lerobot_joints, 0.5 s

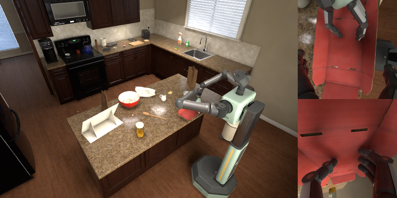R joints 97 27 -126 93 -36 29 -27, 494 -43 941, -23 47 -85, -97 -18 16, 50, tips 0 -34 144, 23 34 147, 0 34 147, -23 34 147. L joints 91 39 -100 120 -59 -11 172, 473 50 1005, 18 -35 -92, -98 -10 -15, 126, tips 0 95 131, 23 -99 131, 0 -99 132, -23 -99 131. Torso joints 821. Base. Camera -435 1450 2303, 63 -51 -59, -63 -78 0
{"right_j1.pos": 97.3, "right_j2.pos": 27.3, "right_j3.pos": -125.6, "right_j4.pos": 92.9, "right_j5.pos": -35.5, "right_j6.pos": 28.9, "right_j7.pos": -26.5, "right_grip.pos": 40, "right_thumb_x.pos": 0.0, "right_thumb_y.pos": -33.8, "right_thumb_z.pos": 144.0, "right_index_x.pos": 23.0, "right_index_y.pos": 34.3, "right_index_z.pos": 146.5, "right_middle_x.pos": 0.0, "right_middle_y.pos": 33.9, "right_middle_z.pos": 146.6, "right_ring_x.pos": -23.0, "right_ring_y.pos": 34.0, "right_ring_z.pos": 146.7, "left_j1.pos": 91.2, "left_j2.pos": 39.4, "left_j3.pos": -100.3, "left_j4.pos": 120.5, "left_j5.pos": -58.8, "left_j6.pos": -10.6, "left_j7.pos": 172.2, "left_grip.pos": 100, "left_thumb_x.pos": 0.0, "left_thumb_y.pos": 95.3, "left_thumb_z.pos": 131.1, "left_index_x.pos": 23.0, "left_index_y.pos": -98.7, "left_index_z.pos": 131.3, "left_middle_x.pos": 0.0, "left_middle_y.pos": -98.6, "left_middle_z.pos": 131.5, "left_ring_x.pos": -23.0, "left_ring_y.pos": -98.8, "left_ring_z.pos": 131.5, "t1.pos": 820.6, "forward.pos": 0.0, "left.pos": 0.0, "turn_left.pos": 0.0}

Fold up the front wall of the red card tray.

{"right_j1.pos": 95.8, "right_j2.pos": 26.8, "right_j3.pos": -125.9, "right_j4.pos": 91.7, "right_j5.pos": -35.0, "right_j6.pos": 28.6, "right_j7.pos": -26.7, "right_grip.pos": 54, "right_thumb_x.pos": 0.0, "right_thumb_y.pos": -51.8, "right_thumb_z.pos": 147.0, "right_index_x.pos": 23.0, "right_index_y.pos": 33.5, "right_index_z.pos": 147.6, "right_middle_x.pos": 0.0, "right_middle_y.pos": 34.9, "right_middle_z.pos": 146.6, "right_ring_x.pos": -23.0, "right_ring_y.pos": 34.3, "right_ring_z.pos": 146.7, "left_j1.pos": 89.0, "left_j2.pos": 38.5, "left_j3.pos": -101.1, "left_j4.pos": 120.3, "left_j5.pos": -57.3, "left_j6.pos": -15.1, "left_j7.pos": 171.9, "left_grip.pos": 100, "left_thumb_x.pos": 0.0, "left_thumb_y.pos": 101.9, "left_thumb_z.pos": 125.3, "left_index_x.pos": 23.0, "left_index_y.pos": -102.1, "left_index_z.pos": 128.3, "left_middle_x.pos": 0.0, "left_middle_y.pos": -102.2, "left_middle_z.pos": 128.7, "left_ring_x.pos": -23.0, "left_ring_y.pos": -102.3, "left_ring_z.pos": 128.6, "t1.pos": 819.3, "forward.pos": 0.0, "left.pos": -0.1, "turn_left.pos": 0.0}
